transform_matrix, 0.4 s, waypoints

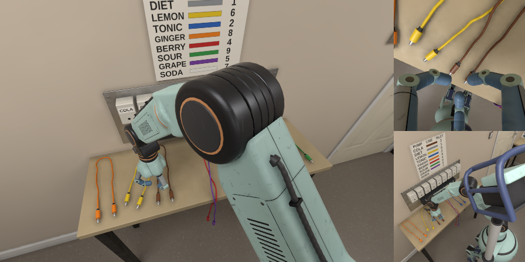R 435 232 905, -6 0 -100, -1 -100 0, 30, tips 0 -23 133, 20 12 132, -20 12 132. Base. Camera 52 187 1515, 69 -20 -69, -28 -96 0
matrix: 0.998 -0.014 -0.058 0.435 -0.014 -1.000 0.002 0.232 -0.058 -0.001 -0.998 0.905; gripper: 0.030; thumb: 0.000 -0.023 0.133; index: 0.020 0.012 0.132; middle: -0.020 0.012 0.132
base: 0.000 0.000 0.000

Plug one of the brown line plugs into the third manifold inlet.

matrix: 1.000 -0.022 -0.005 0.444 -0.022 -1.000 0.001 0.232 -0.005 -0.001 -1.000 0.817; index: 0.020 0.011 0.132; middle: -0.020 0.012 0.133
